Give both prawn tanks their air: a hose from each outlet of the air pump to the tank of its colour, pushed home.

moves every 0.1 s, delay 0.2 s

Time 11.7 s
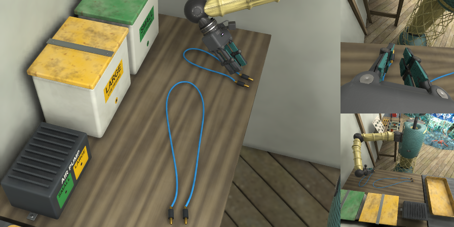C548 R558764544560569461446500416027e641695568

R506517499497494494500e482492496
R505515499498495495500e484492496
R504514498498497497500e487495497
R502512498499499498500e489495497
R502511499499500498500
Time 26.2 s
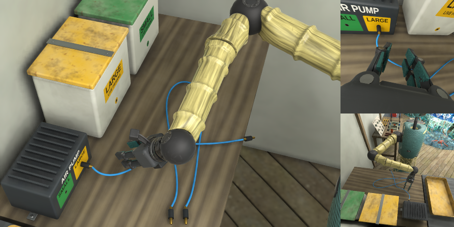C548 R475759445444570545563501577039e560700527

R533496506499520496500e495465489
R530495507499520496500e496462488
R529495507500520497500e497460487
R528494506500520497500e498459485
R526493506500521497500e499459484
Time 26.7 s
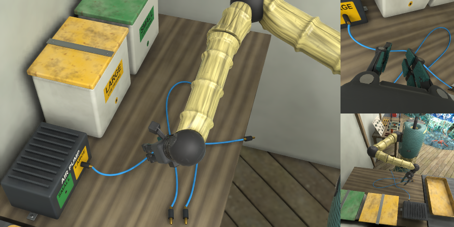C548 R493757449467574558586499550039e559687523

R524493506500521497500e500459483
R522493507501520497500e501459481
R521492507501520496500e502459480
R520492506501520496500e503460479
R520492506501520496500e505460478
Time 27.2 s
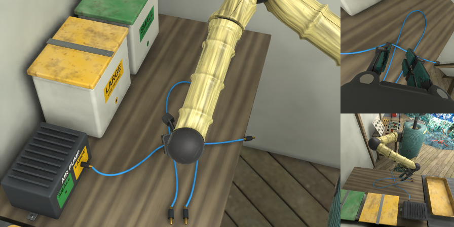C548 R506754452493574566599495516039e559665515

R520493506501520497500e506461478
R519493507501520497500e507462477
R520495508501520497500e508464477
R522497508500520497500e509467478
R523499509501520498500e510468477
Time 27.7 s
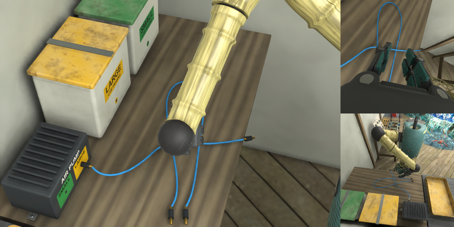C548 R517751456521573565597489480039e561644503

R525502510502520499500e509471476
R527506511502520499500e508473476
R528509512502520500500e507475474
R531513514504519501500e505478473
R533517515505519501500e502478461
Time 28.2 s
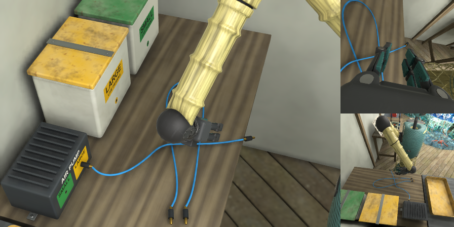C548 R531752462545570554583488446039e566628491

R534521516506518502500e497478444
R533522516506515503500e493484436
R525518513505511502500e492492447
R517513509504507502500e493499464
R508507505e496500482
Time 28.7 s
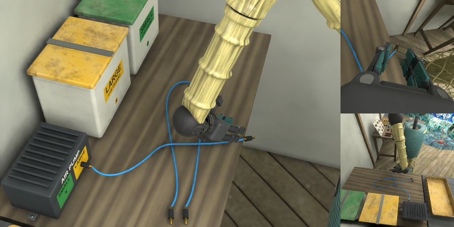C548 R549763471559567545562497422039e566617466

R503502502
R500500500500500500500
hold
R500501501501500500491
R502506504502500498500
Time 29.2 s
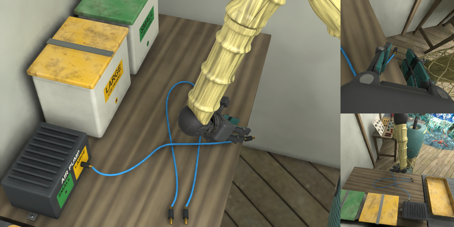C548 R552766473560567544559500419039e564616457

R505512508503500496500
R505517511503500495500
R505518511503500495500e483520493
R504516507503500497500e484518490
R502515503502500498500e487515490
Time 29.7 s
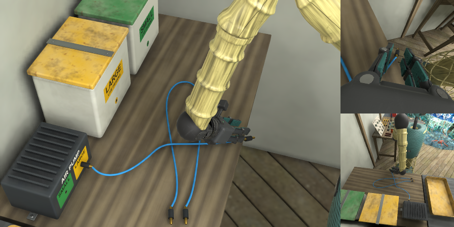C548 R553771476564562546559500419030e559622456

R501514501501499498500e488514491
R500512500501499498500e490513492
R500506499
R501503499
hold
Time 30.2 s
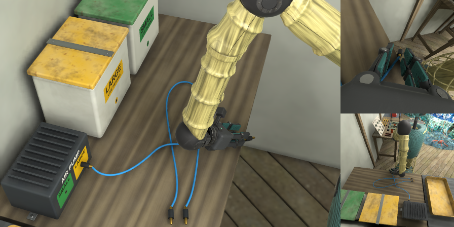C548 R554778478566557548559500419030e551630451

hold
R500502500499500500490
R500500500499500500490
R501500499499500500480
hold
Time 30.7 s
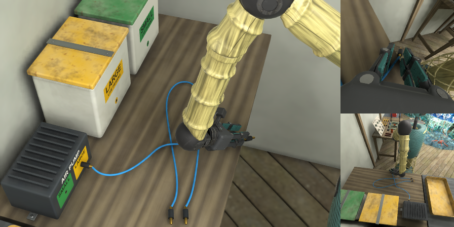C548 R554778478566557549559501419020e551630451

hold
hold
hold
R499492501
R497485502
